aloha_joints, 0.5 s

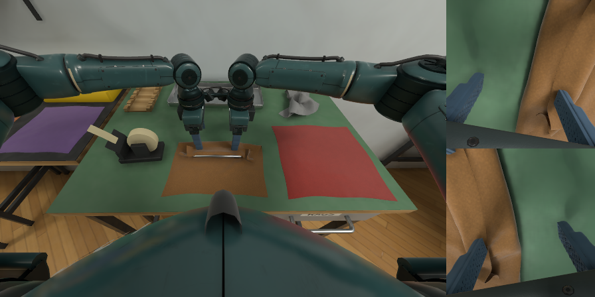R joints 92 21 -95 89 93 -82 -21, 474 -36 852, -1 6 -100, 100 0 -1, 84. L joints 96 26 -101 93 96 -78 -25, 478 75 851, 0 -6 -100, -100 0 0, 84. Torso joints 302. Base. Head 0 50. Camera 106 0 1226, 64 0 -77, 0 -100 0
[1.677, 0.458, -1.770, 1.615, 1.683, -1.360, -0.437, 0.76, 1.599, 0.358, -1.664, 1.558, 1.626, -1.434, -0.374, 0.76, 0.302, 0.000, 0.000, 0.000, 0.001, 0.872]

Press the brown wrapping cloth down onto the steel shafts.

[1.672, 0.471, -1.769, 1.651, 1.674, -1.348, -0.413, 0.76, 1.593, 0.370, -1.663, 1.593, 1.619, -1.424, -0.359, 0.76, 0.302, 0.000, 0.000, 0.000, 0.003, 0.872]
